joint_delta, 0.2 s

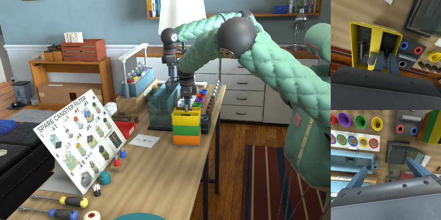R joints -17 121 26 111 -60 85 -149, 640 -476 247, 0 0 -100, 0 100 0, 110. L joints 131 0 -114 101 -50 65 68, 588 -249 153, -1 0 -100, -25 -97 0, 13. Torso joints 595. Base. Camera 755 1066 717, -4 -92 -39, -100 7 -5

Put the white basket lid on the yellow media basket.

L507504509494508514495500
